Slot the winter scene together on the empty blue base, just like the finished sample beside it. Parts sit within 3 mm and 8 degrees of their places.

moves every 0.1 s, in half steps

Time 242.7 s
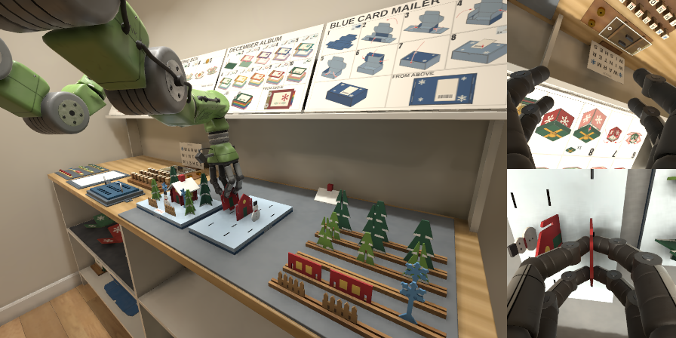C516 R480564418511599491421515560000t518494646i518506646m482506646r482494646e461490347 L412500489516577562401512511085t518550647i518449646m482449646r482551646e386500392

hold
hold
R500506497500502503500
R500512497
R500510497
R499506496
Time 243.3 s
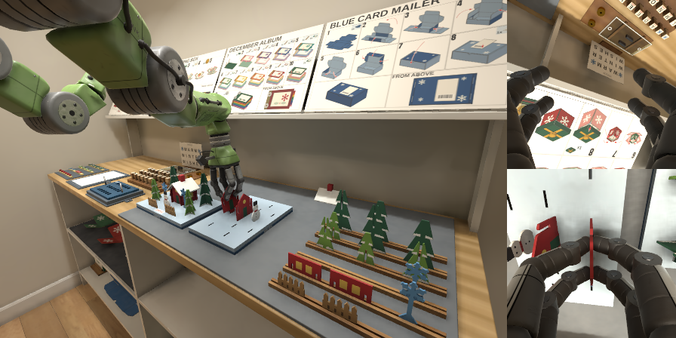C516 R480566418510599491422514561000t518494646i518506646m482506646r482494646e462490348 L412500489516577562401512511085t518550647i518449646m482449646r482551646e386500392

R497502497
R499500499
R497500500
R496500501
R496500501
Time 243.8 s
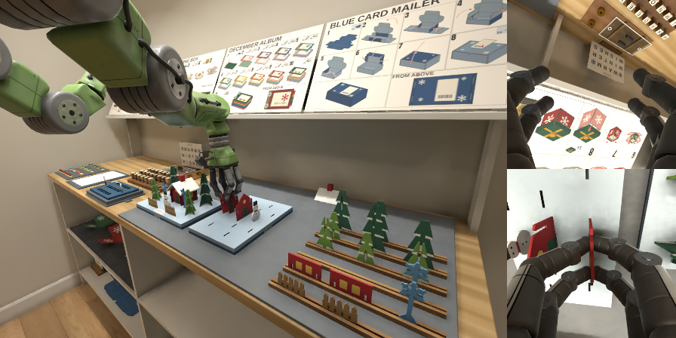C516 R479566418510599491422514561000t518494646i518506646m482506646r482494646e461489349 L412500489516577562401512511085t518550647i518449646m482449646r482551646e386500392

R496500501
hold
R500500494503500503500
R510502487511500514500
R520502480518500521500
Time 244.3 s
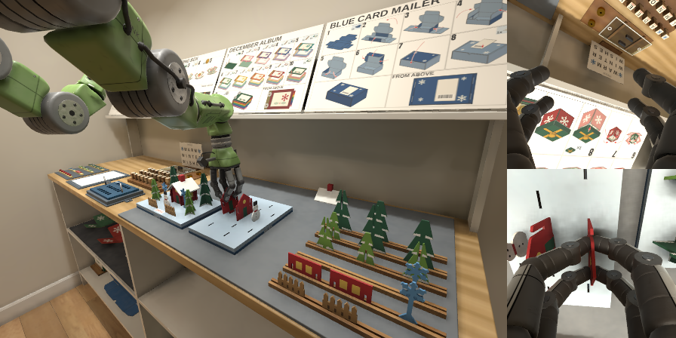C516 R480567418504600495421506561000t518495645i518506646m482506646r482494646e462491347 L412501490516577561401512511085t518550647i518449646m482449646r482551646e386500392

R516498484514500517500
hold
R501498496501500501500
hold
hold
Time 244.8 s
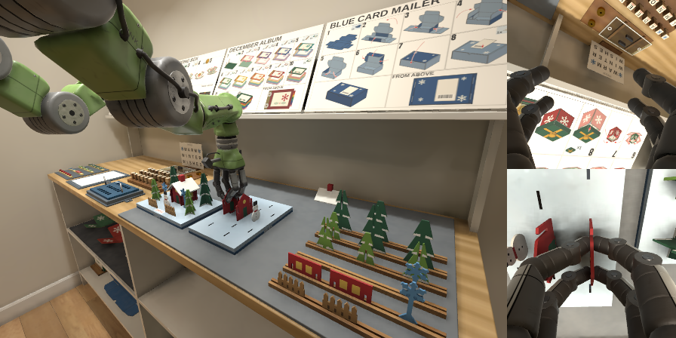C516 R481567417499600500421499561000t518495645i518506646m482506646r482494646e464495341 L412501490516577562401512511085t518550647i518449646m482449646r482551646e386500392

R501502496501500501500
R501506496
R501506496
R501506496t500522487i500465476m500466476r500533477
Rt500508496i500487494m500487494r500513494
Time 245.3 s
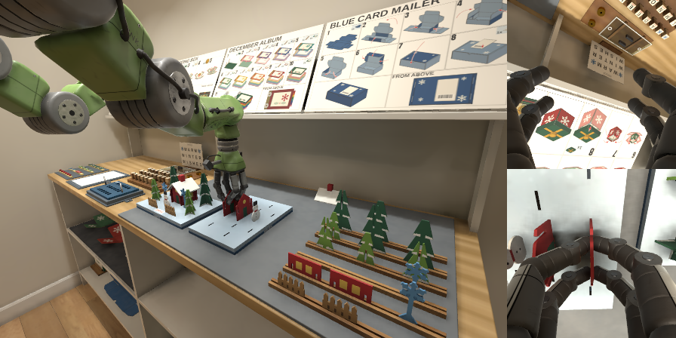C516 R482568416498600501421498561000t518494646i518506646m482506646r482494646e465495341 L412500489516577562401512511085t518550647i518449646m482449646r482551646e386500392

R500502497t500499500i500500501m500500501r500500501
Rt500499500i500501500m500501500r500499500
Rt500499499i500501499m500501499r500499499
Rt500499499i500502499m500502499r500499499
Rt500495500i500505500m500506500r500495500
